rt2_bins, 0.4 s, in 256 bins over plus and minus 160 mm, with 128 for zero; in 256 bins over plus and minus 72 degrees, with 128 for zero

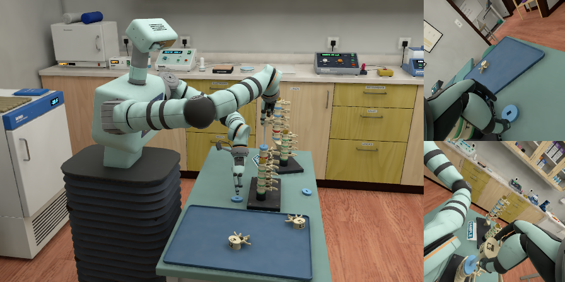R 545 26 280, -16 4 -99, 26 97 0, 23, tips 13 15 104, 13 64 105, 6 38 53. L 463 -86 52, 0 0 -100, -23 97 0, 27, tips 13 -12 104, 13 -67 106, 5 -36 63. Base. Camera 665 -1331 724, -21 91 -36, 97 22 -1

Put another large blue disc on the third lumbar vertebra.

0 128 128 124 128 128 128 230 128 128 128 128 128 128 128 128 128 128 128 126 128 128 128 167 128 128 128 128 128 128 128 128 128 128 128 128
